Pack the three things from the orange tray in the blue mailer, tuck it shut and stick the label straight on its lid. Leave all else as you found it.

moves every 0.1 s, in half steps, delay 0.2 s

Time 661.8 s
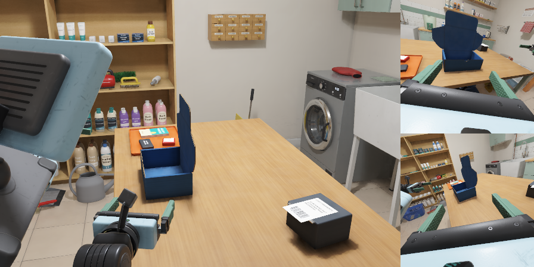C520 R469601418515508599599498486110e455662323 L404608533598507483482506402110e313649490

hold
R500496500 L500496500
R500484500e500484498 L500486500e506494502
R498470500e498468496 L498472500e508486504
R498460500500500498500e498458496 L498460500e508476506
R500450500e504452500 L500450500500500498500e505468510
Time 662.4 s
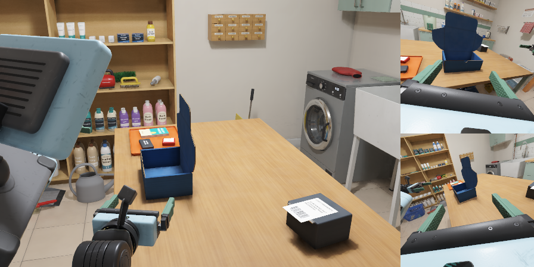C520 R469599418515508599599498485110e456661323 L404605533598507483482506402110e313649491

R500446500e506448500 L500448500e505466512
R500452500e502452498 L500454500e504466508
R500458500e498456496 L500458500e504468506
R498460500e496456496 L500460500e504468506
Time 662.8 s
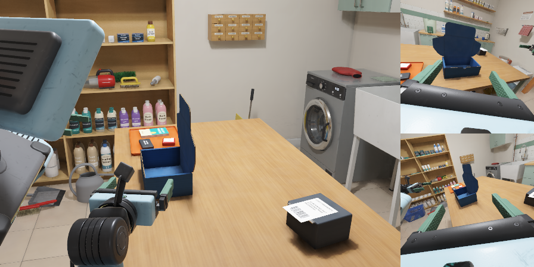C520 R469588418515507599599498485110e456650323 L403595533598506482482506402110e315642493

R498458500e496456496 L500460500e504468506
R500458500e494456496 L500460500e504468506
R502458500e494454496 L500458500e504466506
R500458500e492454494 L500458500e504466506
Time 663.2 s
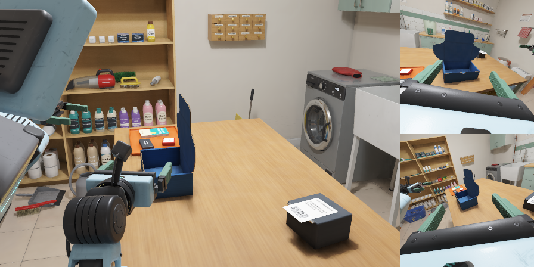C520 R469579418515507599599498486110e456640322 L403586533598506482482506402110e315635494

R500458500e490454493 L500458500e504466504
R500460500e488454491 L500460500e506466504
R502468500e483456487 L502466500e506468502
R502480500e477466485 L502478500500500502500e506476498
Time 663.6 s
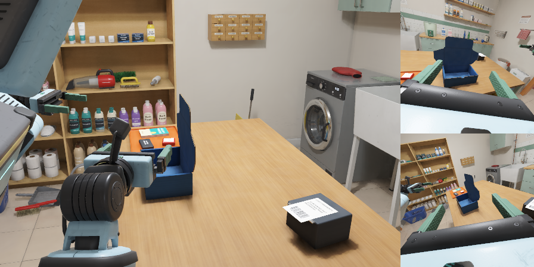C520 R469570418515507599599498486110e455630321 L403576533598506483482506402110e316628495

R502496500500500502500 L502492500e506488498
Le502498500
hold
hold
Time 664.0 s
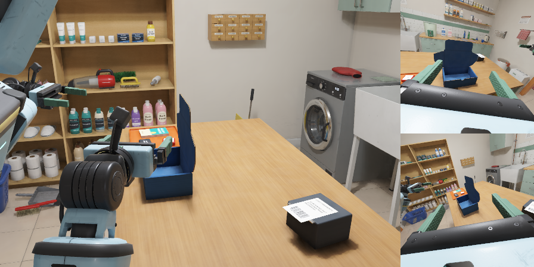C520 R469567418515508599599499486110e451623318 L404573533598507482482506402110e318623495

L500498500
hold
B499502500
B498505500
B497509500
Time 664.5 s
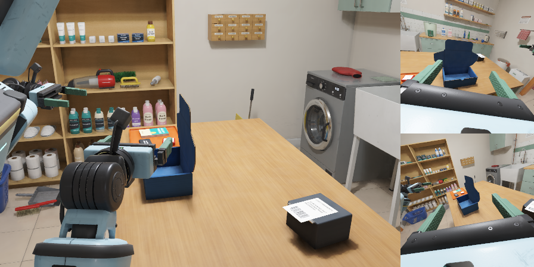C520 R469567418515508599599499485110e451624318 L404573533598507483482506402110e318623496

B496514501
B494518501
B493521501
B491524501
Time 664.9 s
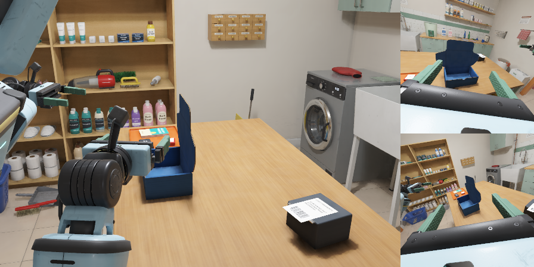C520 R468566421514507599599499486110e449624322 L402572536598507483482506402110e316623499

B490527502
B490530502
B489533501
B488535501
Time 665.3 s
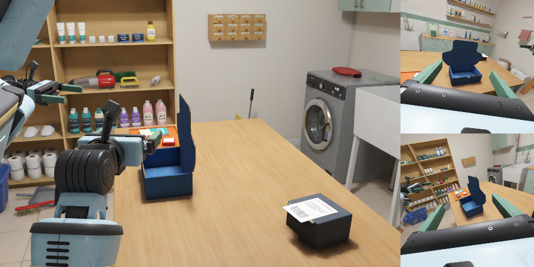C520 R462566431514508599599499486110e444624332 L396572546598507483483506402110e310623508

B487536502
B487537502
B487538502
B487539502
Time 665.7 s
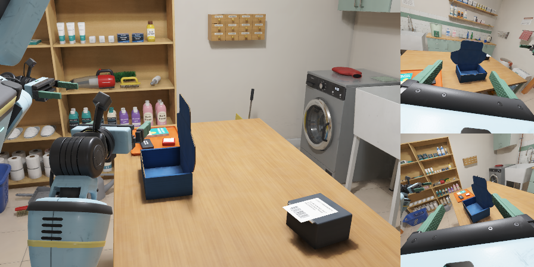C520 R454566446514508599599498486110e437624346 L388573560598507484483506402110e302623522

B487539502
R500500500 B487538502
B487536502
B487535502
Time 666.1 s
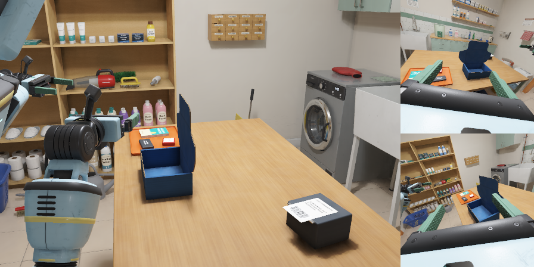C520 R446566462513508599599498487110e429624362 L378573576599507484484506402110e293623537

B488534501
B489532501
B490529501
B491525502
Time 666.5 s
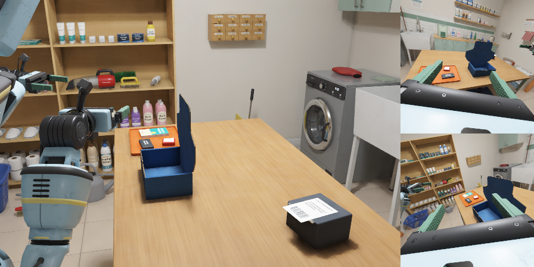C520 R437566476513508599599498488110e421624376 L369572590599506485484506401110e284623551

B493522501
B494519501
B495516501
B496512501
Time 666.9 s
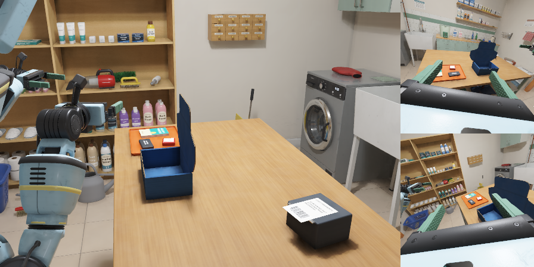C520 R431566487512508599599498488110e415624387 L363573600599506485485506401110e278623561

B497507500
B498503500
hold
hold
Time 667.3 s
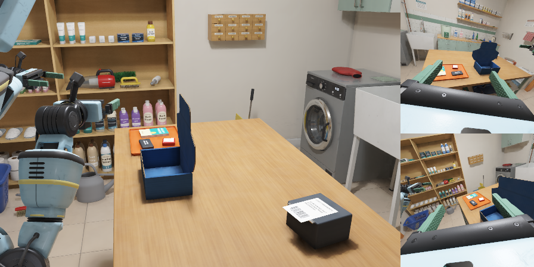C520 R428566493512508599599498488110e413624392 L360573606599506485485506401110e275623566

hold
hold
hold
hold
hold
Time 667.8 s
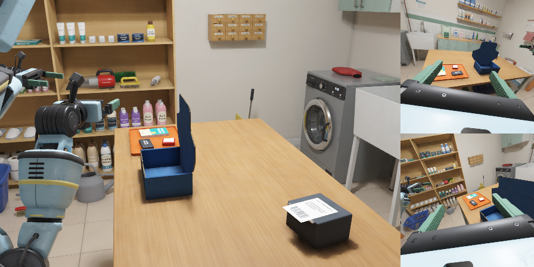C520 R428566492512508599599498488110e413624392 L360573605599506485485506401110e275623566

L504502500
L508504502500502500500
L512506503498504500500
L516508503498506498500
L522512503498506498500e519510511
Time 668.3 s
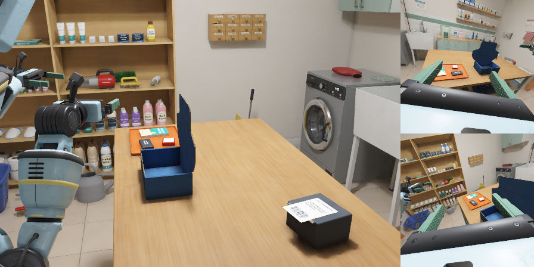C520 R428566492512508599599498488110e413624392 L361573606599506484484506401110e275623566

L526514504496508498500e523512513
L532516504496508500500e525510517
L536518504496508500500e527508518
L542518504496510500500e529508520
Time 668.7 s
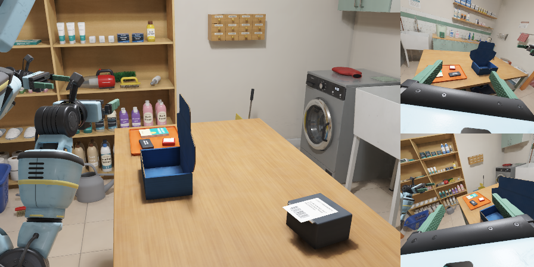C520 R428566492512508599599498488110e413624392 L366576606598505479479504402110e279625569

L546520503494512498500e533510522
L552522501494512500500e537510522
L558522497494512502500e541510524
L564522496492512502500e543508525
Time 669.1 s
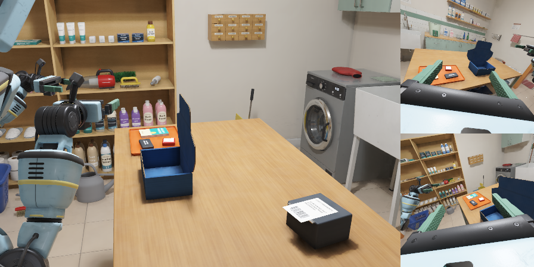C520 R428567492512508599599499488110e413624392 L375580607596503471471500404110e285627573

L568524494490512503500e547508525
L573522492490512503500e551506525
L579522489490512505500e553504525
L583522485490510507500e555502525
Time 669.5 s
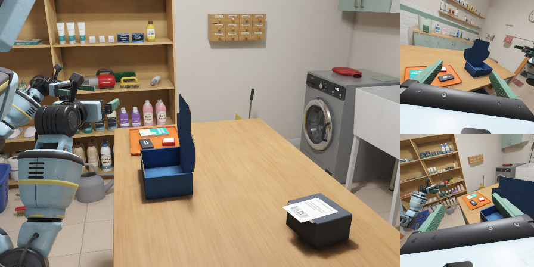C520 R428566492512508599599498488110e413624392 L389585606592503462462494408110e295628578

L585520481489510509500e557500525
L585520477489510511500e559498525
L588520473491510512500e559494525
L588520471493508514500e559490523
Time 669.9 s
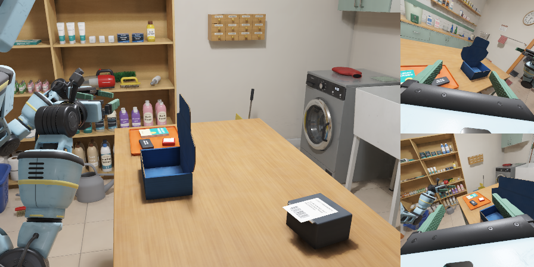C520 R428566492512508599599498488110e413624392 L407590602589505454455484412110e307629584

L588520469495508516500e559486523
L586520467497508516500e559482523
L582522467499506518500e557478523
L578524468501504520500
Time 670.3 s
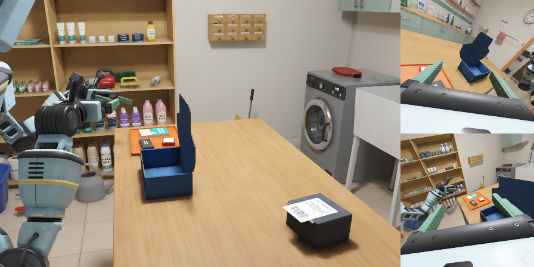C520 R428566492512508599599498488110e413624392 L426594596584512448452475416110e320627590

L574526470505502520500
L570528474507502518500
L565528480509500519500e547466521
L559530485511498521500e541460522
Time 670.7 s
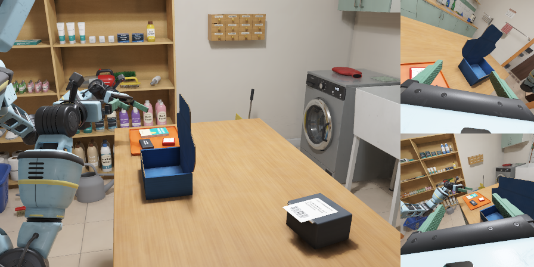C520 R428566492512508599599498488110e412624392 L443600590580524446453470417110e332621595

L552532493513494521500e537460522
L548532503515492519500e533460520
L541534510515492519500e531458518
L537530518517490517500e527456518
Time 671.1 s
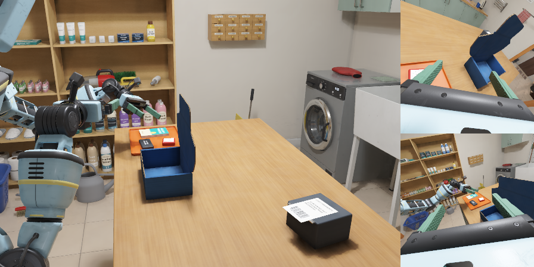C520 R428567492512508599599498488110e413624392 L455607588577540450459470414110e342613599

L530532528519488517500e523456515
L524530535519486517500e519458515
L519526545517484515500e515458515
L513528551517484515500e511460515
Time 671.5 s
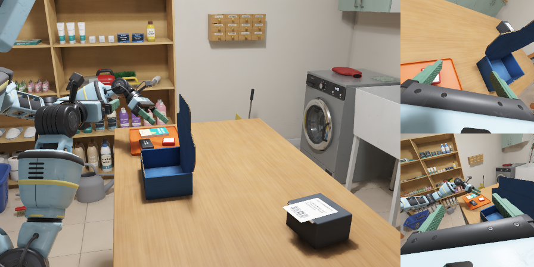C520 R428566492512508599599498488110e413624392 L462614593574556462470477407110e348604603

L509520557517484513500e507458512
L502518560517484513500e505460512
L498514562513482511500e501464510
L492516564511480511500e499468510
